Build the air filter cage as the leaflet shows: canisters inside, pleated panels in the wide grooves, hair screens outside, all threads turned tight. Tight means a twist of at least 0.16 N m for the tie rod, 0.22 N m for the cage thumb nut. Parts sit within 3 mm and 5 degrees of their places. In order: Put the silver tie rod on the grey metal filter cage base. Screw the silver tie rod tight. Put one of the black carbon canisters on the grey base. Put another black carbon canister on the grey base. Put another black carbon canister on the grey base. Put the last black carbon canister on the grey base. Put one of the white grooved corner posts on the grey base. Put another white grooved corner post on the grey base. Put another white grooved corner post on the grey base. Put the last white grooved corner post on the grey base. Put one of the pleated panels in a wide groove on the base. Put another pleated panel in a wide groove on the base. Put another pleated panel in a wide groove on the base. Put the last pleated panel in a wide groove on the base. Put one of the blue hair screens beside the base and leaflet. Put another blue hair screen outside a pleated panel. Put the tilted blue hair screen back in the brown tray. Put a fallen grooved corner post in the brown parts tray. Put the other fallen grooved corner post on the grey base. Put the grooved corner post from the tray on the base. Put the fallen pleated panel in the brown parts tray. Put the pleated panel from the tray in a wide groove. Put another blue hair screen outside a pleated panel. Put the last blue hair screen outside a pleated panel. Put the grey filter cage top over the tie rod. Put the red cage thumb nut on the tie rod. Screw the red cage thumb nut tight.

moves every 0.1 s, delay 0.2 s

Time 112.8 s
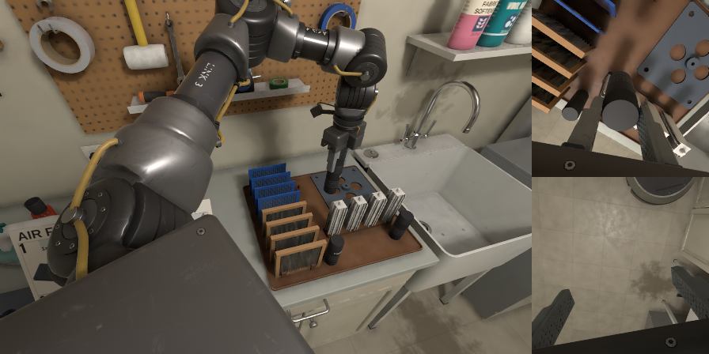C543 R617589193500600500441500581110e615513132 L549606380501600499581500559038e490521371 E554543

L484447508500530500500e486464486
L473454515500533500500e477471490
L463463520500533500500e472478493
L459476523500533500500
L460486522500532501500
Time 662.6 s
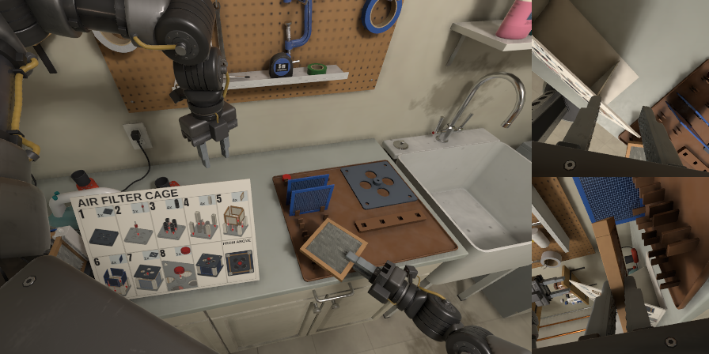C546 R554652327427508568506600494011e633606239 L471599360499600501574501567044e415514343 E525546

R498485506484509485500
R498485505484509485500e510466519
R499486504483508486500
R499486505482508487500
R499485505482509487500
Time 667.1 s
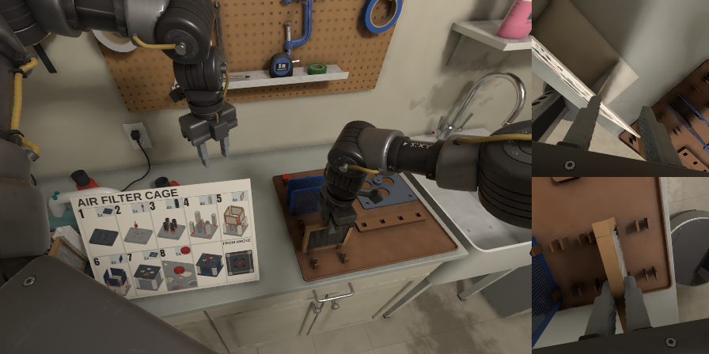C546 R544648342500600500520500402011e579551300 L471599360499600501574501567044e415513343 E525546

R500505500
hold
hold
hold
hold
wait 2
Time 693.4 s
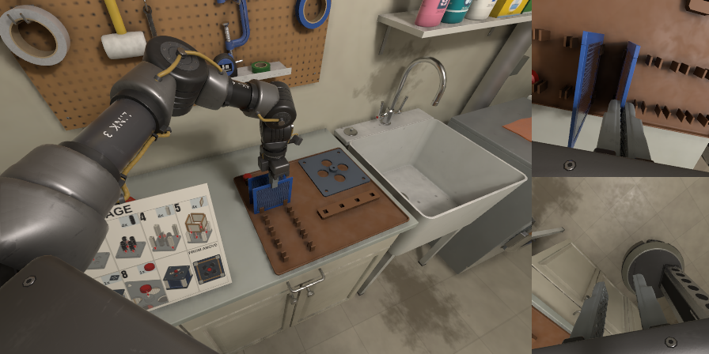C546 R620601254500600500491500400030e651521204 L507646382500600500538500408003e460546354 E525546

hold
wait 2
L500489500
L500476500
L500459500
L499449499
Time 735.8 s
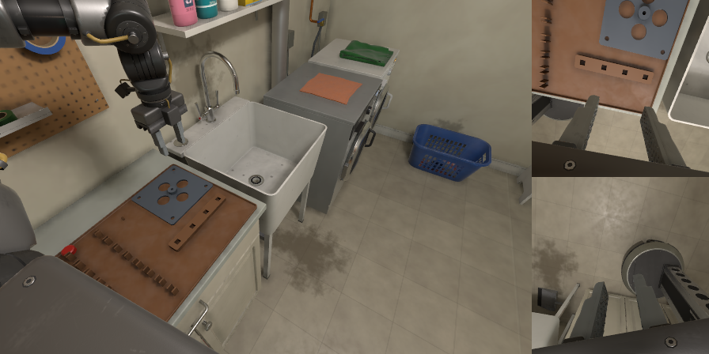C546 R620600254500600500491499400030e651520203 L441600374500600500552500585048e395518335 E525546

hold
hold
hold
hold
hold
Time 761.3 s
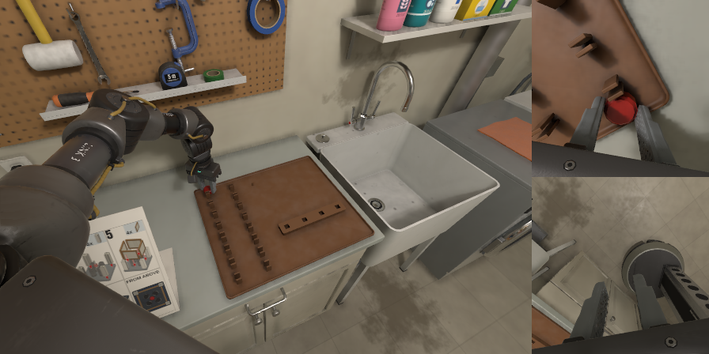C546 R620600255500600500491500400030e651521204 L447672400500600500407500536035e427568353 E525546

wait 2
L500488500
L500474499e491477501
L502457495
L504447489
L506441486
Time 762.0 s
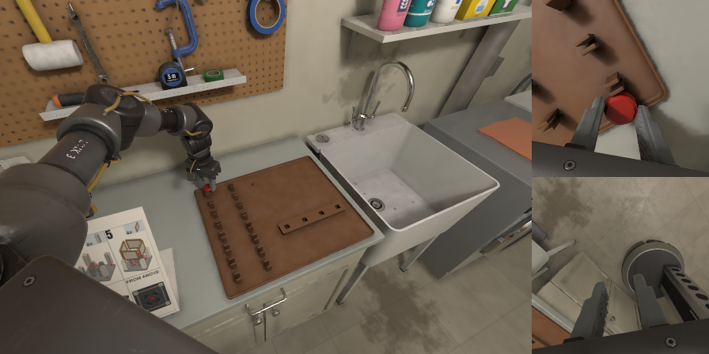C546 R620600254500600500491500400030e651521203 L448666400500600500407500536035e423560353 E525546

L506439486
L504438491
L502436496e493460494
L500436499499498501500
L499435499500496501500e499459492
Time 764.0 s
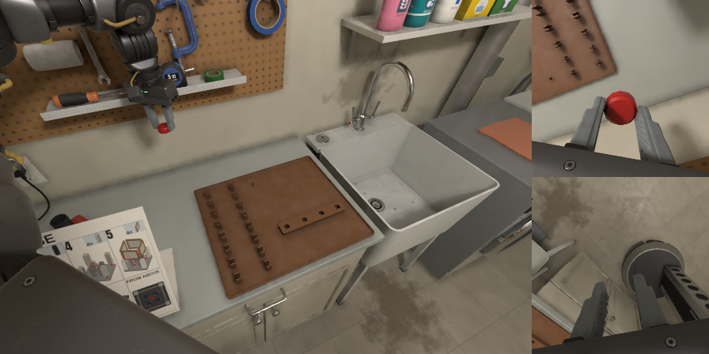C546 R620600255500600500491500400030e651521204 L431598392500600500402500519035e401520339 E525546

R499500501 L498500500 B500500538
B500500546
R498499501 B500500553
L498500500 B500500560
L499500499 B500500566
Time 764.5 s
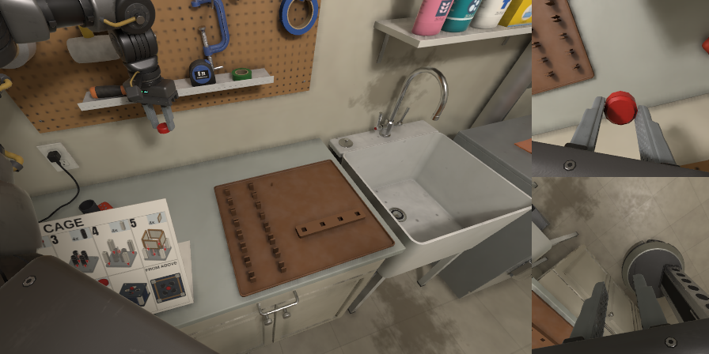C546 R620600255500600500491500400030e651521207 L431598392500600500402500519035e398520338 E525546

R500500500 B500500570
B500500575
B500500578
L499500500 B500500581
R499499500 B500500581
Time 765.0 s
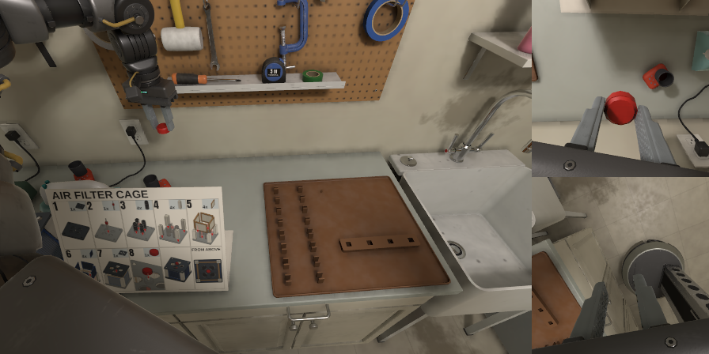C546 R620600255500600500491500400030e651520209 L430598392500600500402500519035e397520336 E525546

B500500580
B500500578
B500500576
B500500572
B500500567
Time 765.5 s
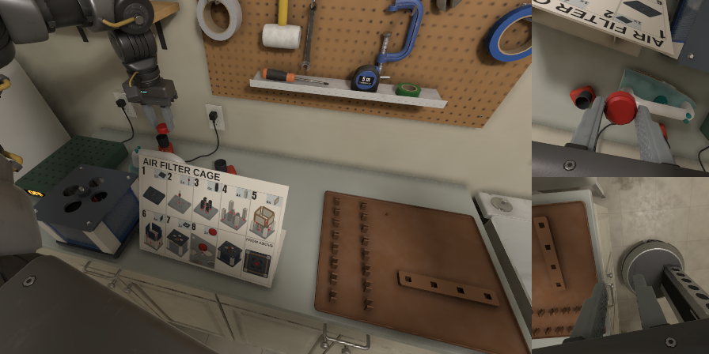C546 R620600255500600500491500400030e652520208 L430598392500600500402500519035e397520337 E525546

B500500561
B500500554
L501499499 B500500546
R501501498 B500500538
L502499500 B500500529
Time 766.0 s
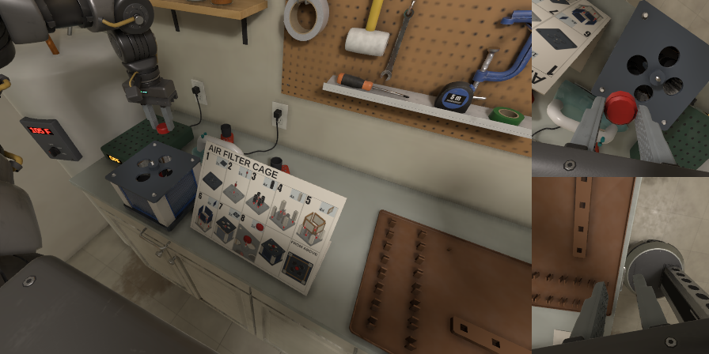C546 R620599255500600500491500400030e652520207 L431598392500600500402500519035e399520338 E525546

B500500519
R501500499 B500500509
L502500500
hold
hold
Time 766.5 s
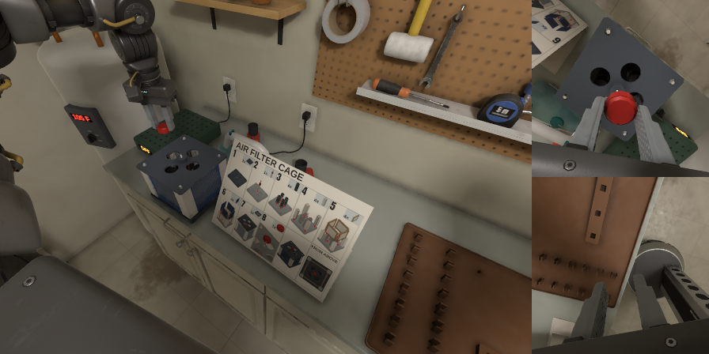C546 R620600255500600500491500400030e651521204 L431598392500600500402500519035e401520340 E525546

hold
hold
L500509506
L501520512500501500500
L503534520500502500500
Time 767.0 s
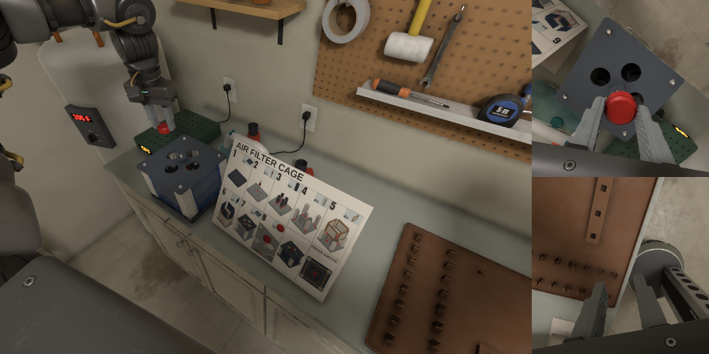C546 R620600255500600500491500400030e651521204 L431598392500600500402500519035e402521340 E525546

L503543524
L502548519
L500546511
L500535503
L500522500
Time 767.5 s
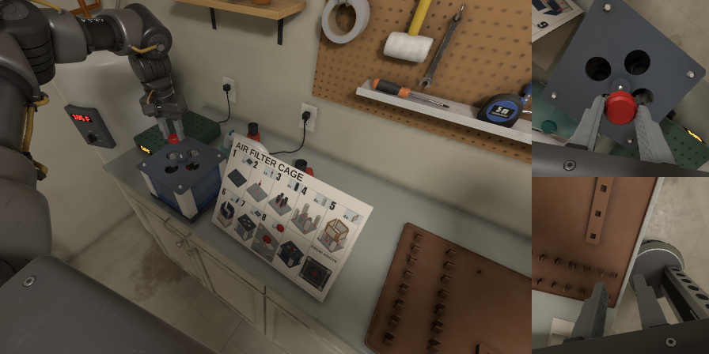C546 R620600255500600500491500400030e651521203 L432618401500600499402500520035e409533347 E525546

L500510499
hold
hold
hold
hold
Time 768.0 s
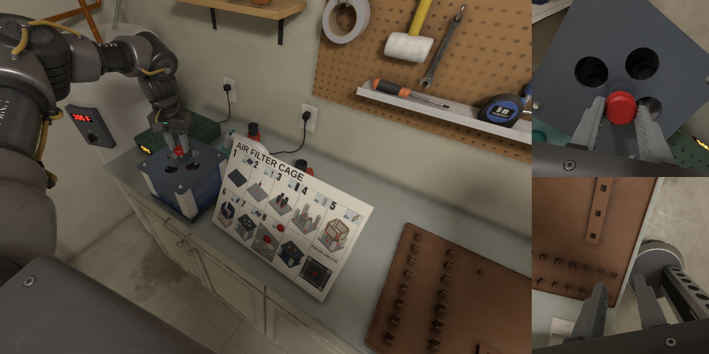C546 R620600255500600500491500400030e651521204 L432626402500600500402500520035e409536348 E525546

hold
hold
L499500499
hold
hold
hold
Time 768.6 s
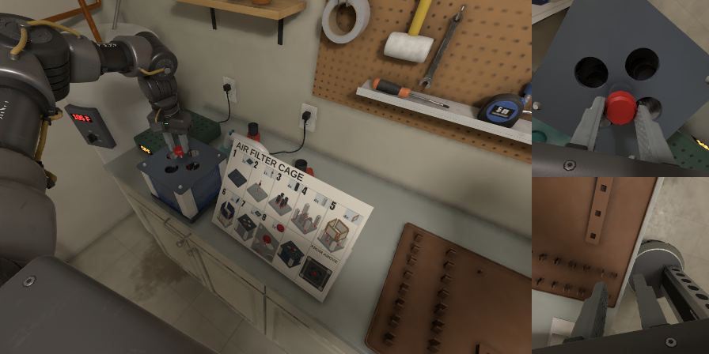C546 R620600255500600500491500400030e651521204 L432626402500600500402500520035e409536348 E525546

L500501500
L500503500
L500505500
L500505500
L500505500
L500505500
L500504500
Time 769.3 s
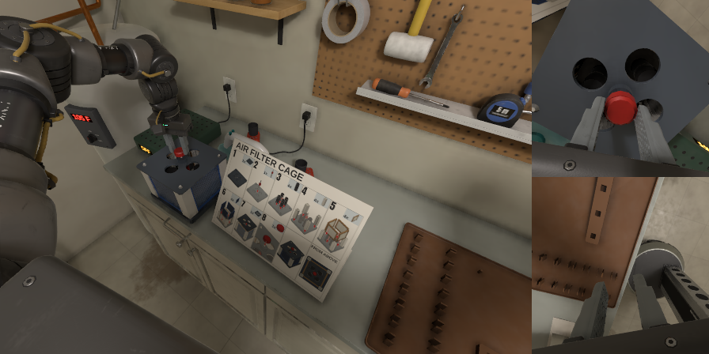C546 R620600255500600500491500400030e651521204 L432628402500600500402500520035e409538348 E525546

hold
hold
L499502500
hold
L499502500500504500500
L499501500500521500500
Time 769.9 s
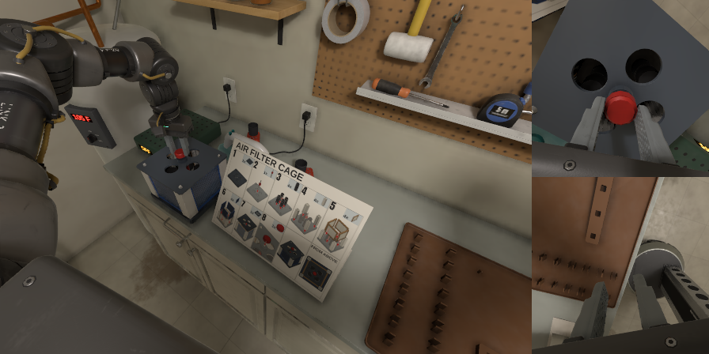C546 R620600255500600500491500400030e651521204 L432629402500600500402500520035e409538349 E525546

L499502500500540500500
L499502500500551500500
L499502500500554501500
L499501500500554501500
L499502500500554500500
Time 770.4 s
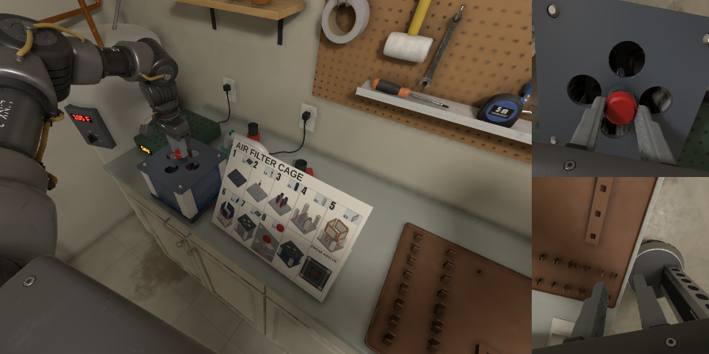C546 R620600255500600500491500400030e651521204 L432629402500600500434500575035e410536349 E525546

L499502500500554500500
L499502501500554501500
L498502501500549501500
L498502501500536500500
L498501501500525500500
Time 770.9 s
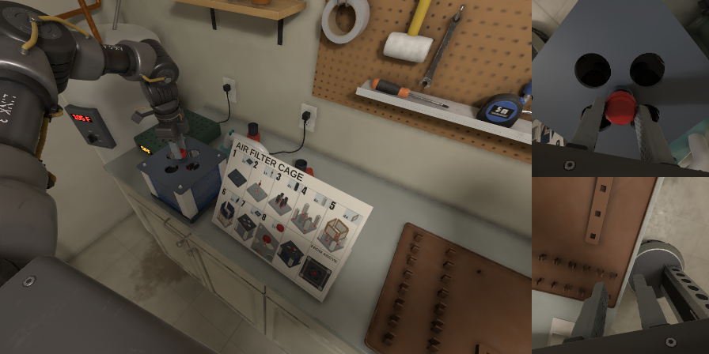C546 R620600255500600500491500400030e651521204 L432629402500600500521500598035e412533349 E525546

L498502501500519500500
L498502501500518500500
L498502501500518500500
L499502501500518500500
L499502502500526500500
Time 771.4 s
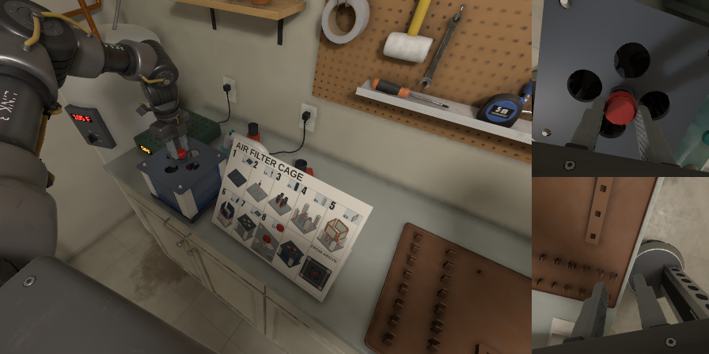C546 R620600255500600500491500400030e651521204 L432629402500600500556500583035e413531349 E525546

L499502502501540500500
L499502502501550500500
L499502502501553500500
L499502502501553500500
L499502502501553500500
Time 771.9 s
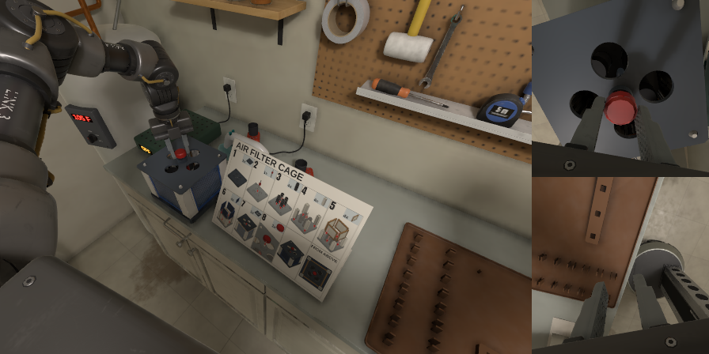C546 R620600255500600500491500400030e651521204 L432629402500600500596500527035e413531349 E525546

L499502502500554500500
L499501502500554500500
L500501502500554500500
L500502502501553500500
L500502502501554500500
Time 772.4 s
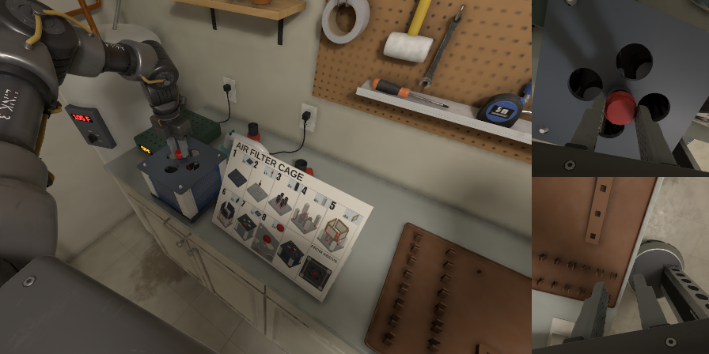C546 R620600255500600500491500400030e651521204 L432629402500600500579500439035e413531349 E525546

L500502502500545500500
L500501501500531500500
L500502501500521500500
L500502501500519500500
L500502501500518500500
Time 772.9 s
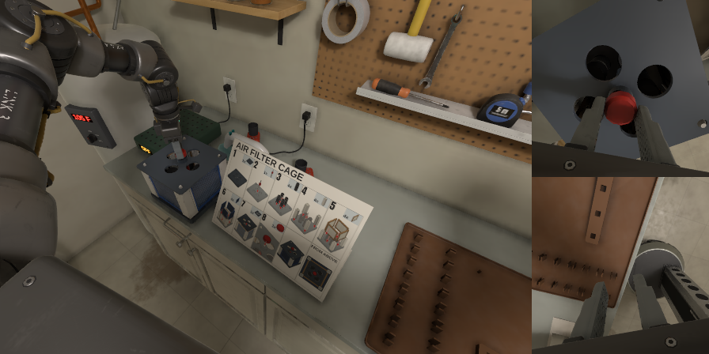C546 R620600255500600500491500400030e651521204 L432629402500600500522500403035e413530348 E525546

L501501501500518500500
L501501501500516500500
L501501501500511500500
hold
hold
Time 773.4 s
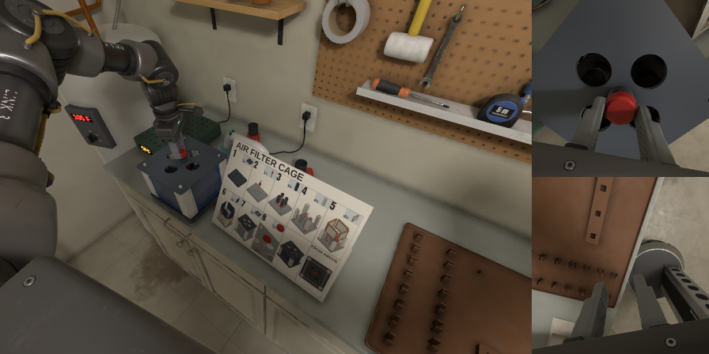C546 R620600255500600500491500400030e651521204 L432629402500600500494500400035e413530348 E525546

hold
L500503501500500500513e497505500
L501505501500496500500e495509500
L501505501500476500500e491520501
L500502501500455500500e488524500
L498500500500444500500
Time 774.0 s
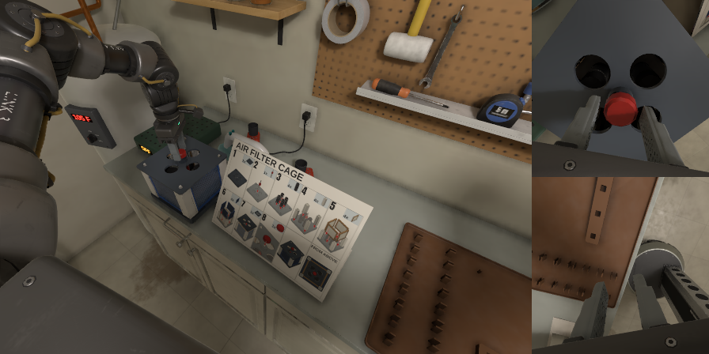C546 R620600255500600500491500400030e651521204 L432630402500600500499500400048e412535349 E525546

L498499499500442500500
R500500500 L499499499500441500500
L500500499500441500500e496506499
L500500500500442500500
L501500500500441500500
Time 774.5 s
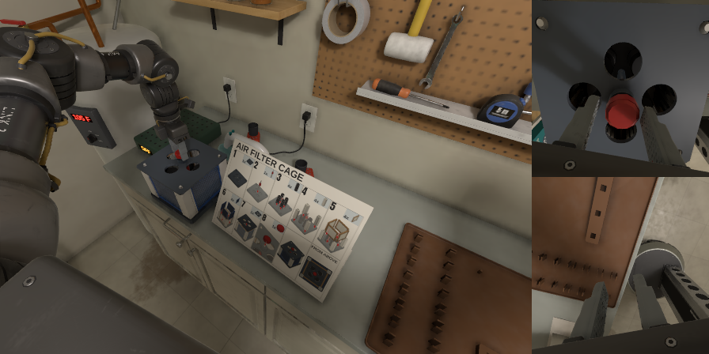C546 R620600255500600500491500400030e651521204 L431630402500600500583500444048e408542349 E525546

R500500499 L501500500500441500500e499504500
L501500500500442500500
R500500499 L501500500500442500500e500500500
L500500499500442500500e500500500
L500499500500442500500e500500500
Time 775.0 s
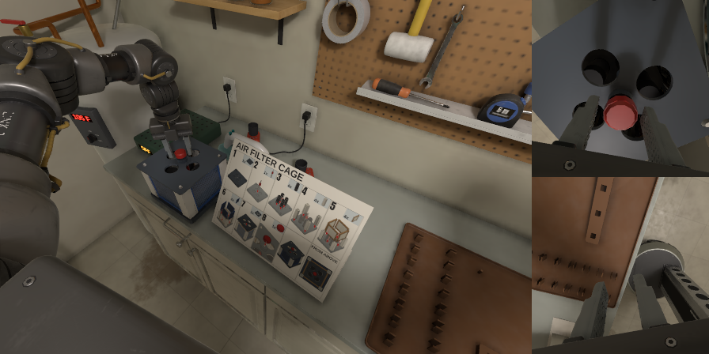C546 R620600255500600500491500400030e651521204 L432630402500600500591500542048e408544349 E525546

L500500500500441500500e500500500
L500500500500441500500e500500500
L500500500500441500500e501498500
L500500500500441500500
L500500500500442500500e500500500
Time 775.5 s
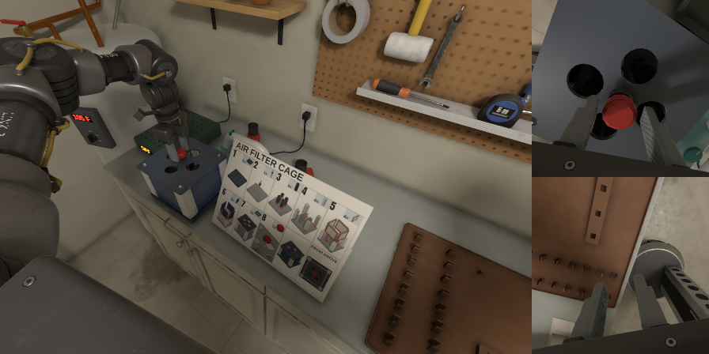C546 R620600255500600500491500400030e651521204 L432630402500600500509500600048e408544349 E525546

L500500499500442500500e500499500
L500499500500441500500e501496500
L500500500500441500500
L500500500500441499500e500500500
L500500499500442499500
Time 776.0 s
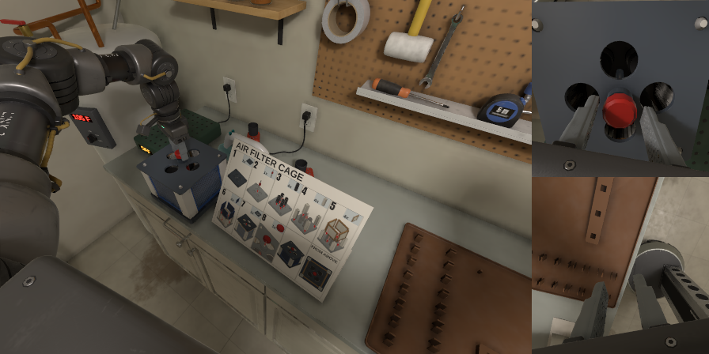C546 R620600255500600500491500400030e651521204 L432630402500600500419500559048e408543349 E525546

L500500500500446500475e499503500
L499502500500465500500
L500503500500485500500
hold
hold
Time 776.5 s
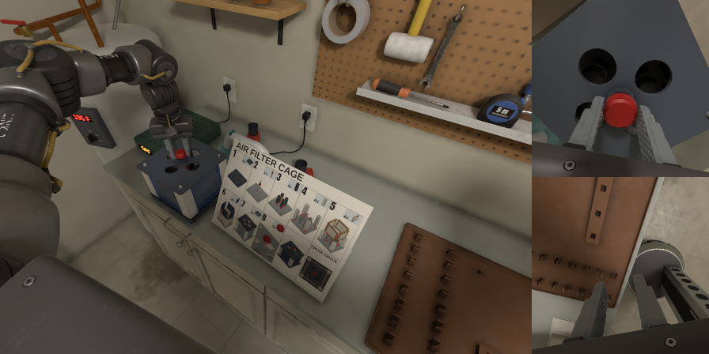C546 R620600255500600500491500400030e651521204 L432631402500600500402500480034e408545349 E525546

hold
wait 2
L500503500500524500500
L500503500500547500500
L500503500500558500500e502492500
L499503500499560500500
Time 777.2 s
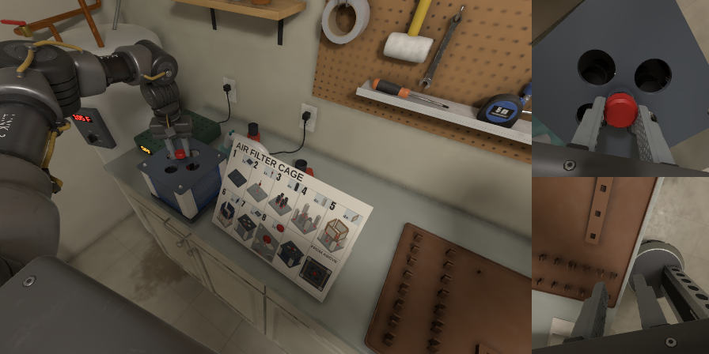C546 R620600255500600500491500400030e651521204 L432631402500600501400500509034e408544349 E525546

L499503500499561500500
L499503500500560500500
L499503500500560500500
L499503500500560500500e501498500
L498503500500560500500
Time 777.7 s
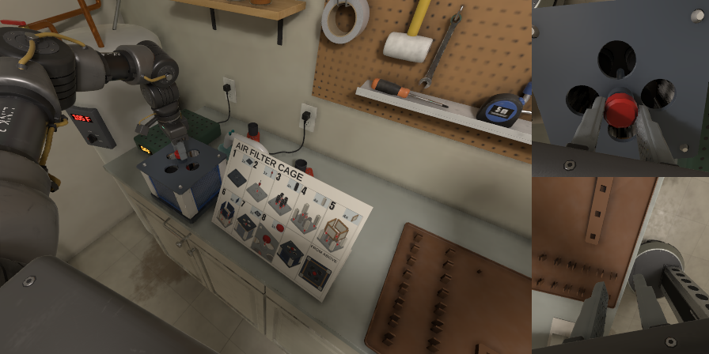C546 R620600255500600500491500400030e651521204 L432631402500600500457500590034e409540349 E525546

L498503501500560500500e500501500
L498503501500560501500
L498503501500560501500e499503500
L498503501500561500500
L498503502500560500500e499503500
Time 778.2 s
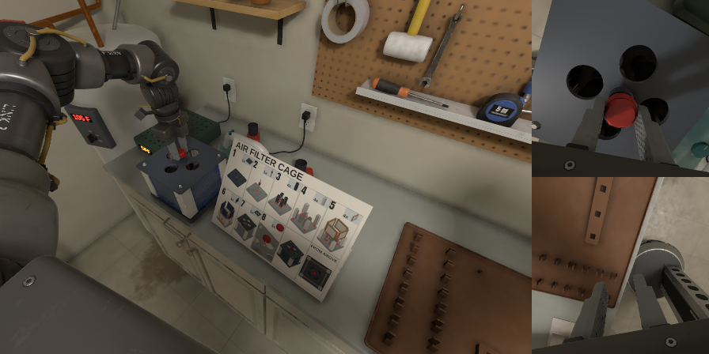C546 R620600255500600500491500400030e651521204 L432630402500600500555500583034e409539349 E525546

L499503502500560500500
L499503502501557500500e499502500
L499503502501545500500
L499503502500531500500
L499503502500523500500
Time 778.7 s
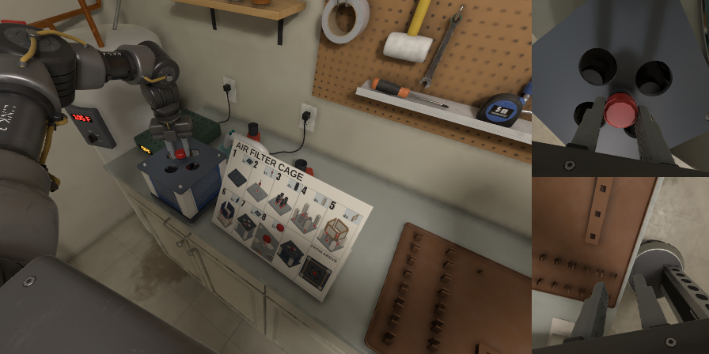C546 R620600255500600500491500400030e651521204 L432631402500600500600500502034e409540349 E525546

L499503502500521500500e499503500
L499502502500520500500
L499502502500523500500
L500502502501536500500e500500500
L500502502501550500500
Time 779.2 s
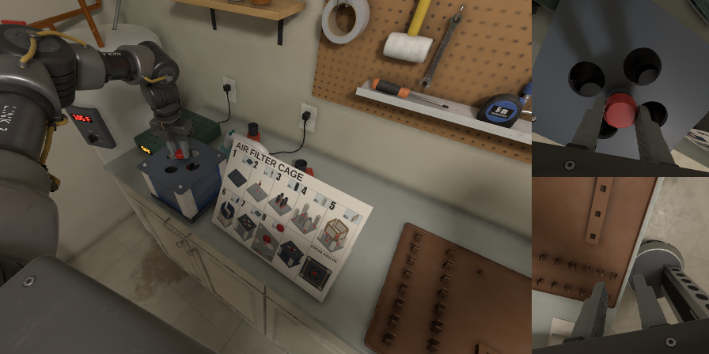C546 R620600255500600500491500400030e651521204 L432631402500600499594500465034e409540349 E525546

L500502502500558500500e500501500
L500502502500560500500
L500502502500560500500e499503500
L501502501500556500500
L500502501500537500500
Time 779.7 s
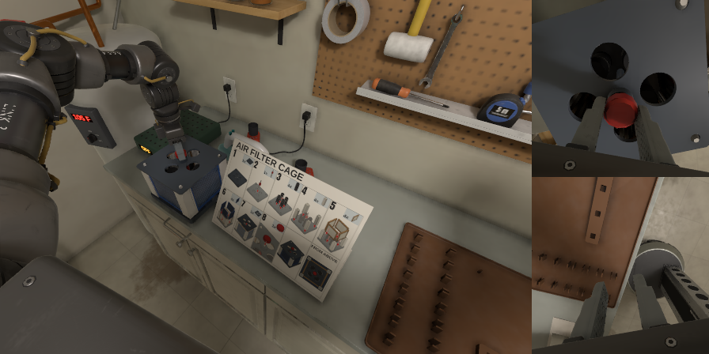C546 R620600255500600500491500400030e651521204 L432631402500600500527500404034e410539349 E525546

L501502501500516500500
hold
hold
L500500501500500500500
hold
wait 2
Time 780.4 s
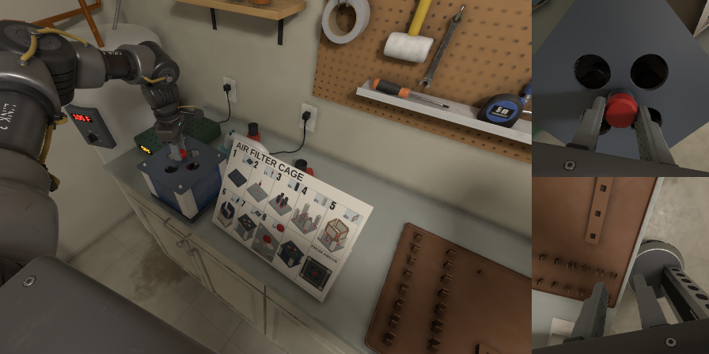C546 R620600255500600500491500400030e651521204 L432631402500600500495500400034e410539349 E525546

L500500500500500500500
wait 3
L500500500500500500514
L500501500500501500500
L500502501
L500502500500501500500
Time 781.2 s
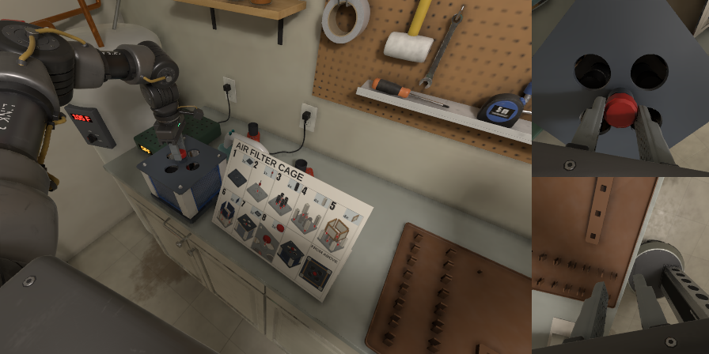C546 R620600255500600500491500400030e651521204 L432631402500600500496500400042e409539349 E525546

L500501500
L500500500500486500500
L500500500500464500500
L500500500500448500500
L499500500500442500500
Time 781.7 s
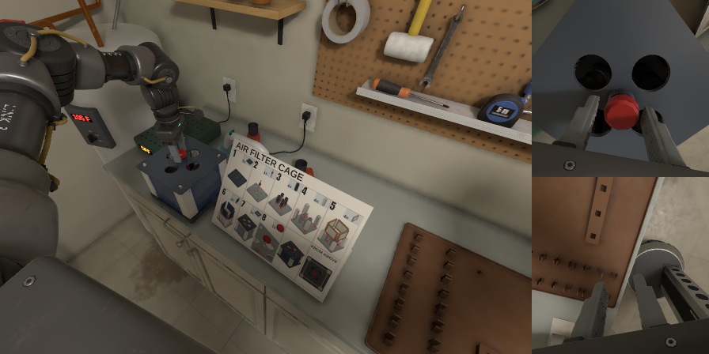C546 R620600255500600500491500400030e651521204 L432631402500600500508500400048e409540349 E525546

L500500500500441500500
L500501499500441500500
L500500499500441500500e499505500
L500500500500441500500e500500500
L500500500500441500500e501496500
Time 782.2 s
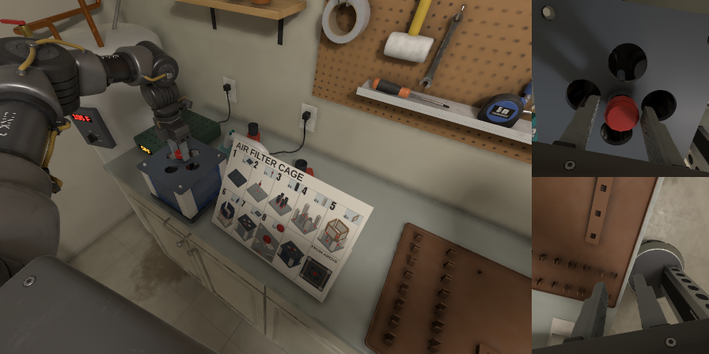C546 R620600255500600500491500400030e651521204 L432631402500600500589500454048e408545349 E525546

L500500500500441500500
L501499500500441500500e500499500
L500500500500441500500
L500500500500442500500e501497500
L499500499500442500500
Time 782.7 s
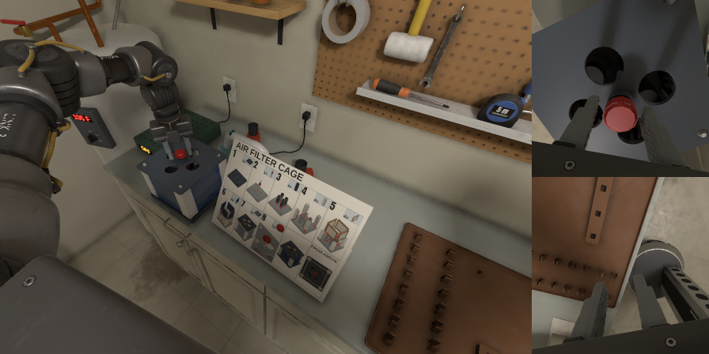C546 R620600255500600500491500400030e651521204 L432632402500600500584500554048e408545349 E525546

L500499499500441500500e501498500
L500500500500441500500
L500500500500442500500e503498501
L499500500499442500500
L500499500500441500500e500499500
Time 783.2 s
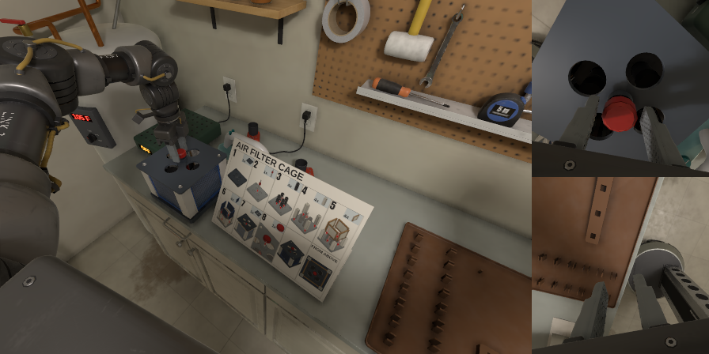C546 R620599255500600500491500400030e651520204 L432631402500600500497500600048e408544349 E525546

L500500499500441500500
L500500500500442500500e500499500
L500500500500441500500
L500500500500441500500e500499500
L500500499500441500500
